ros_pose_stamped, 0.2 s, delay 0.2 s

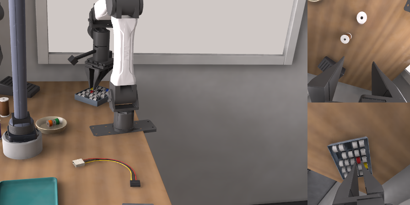R 317 -266 841, 3 0 -100, 78 62 2, 14. L 258 88 921, 2 -1 -100, -3 100 -1, 75. Camera -983 59 1367, 84 -37 -40, -37 -93 7
right_pose: {position: {x: 0.3166, y: -0.2664, z: 0.8409}, orientation: {x: 0.435, y: 0.900, z: 0.007, w: 0.011}}
right_gripper: {position: 0.0140}
left_pose: {position: {x: 0.2584, y: 0.0877, z: 0.9211}, orientation: {x: -0.017, y: 1.000, z: -0.005, w: 0.011}}
left_gripper: {position: 0.0750}

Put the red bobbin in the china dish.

right_pose: {position: {x: 0.3165, y: -0.2664, z: 0.8351}, orientation: {x: 0.434, y: 0.901, z: 0.007, w: 0.011}}
right_gripper: {position: 0.0141}
left_pose: {position: {x: 0.2587, y: 0.0876, z: 0.9210}, orientation: {x: -0.017, y: 1.000, z: -0.005, w: 0.010}}
